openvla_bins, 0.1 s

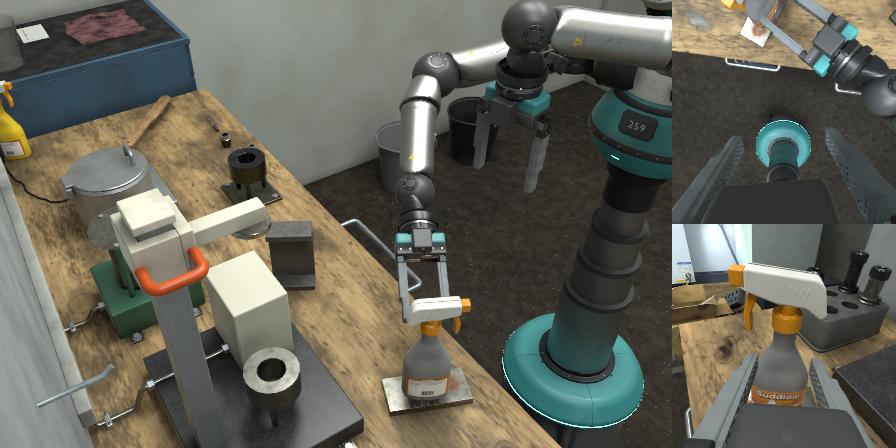R 142 143 1002, 1 87 -50, -100 2 1, 50. L 256 -80 963, 3 77 64, -70 -44 56, 80. Camera 902, -3 -77 -64

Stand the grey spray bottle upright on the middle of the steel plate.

128 120 133 128 128 128 254 128 128 128 128 128 128 255
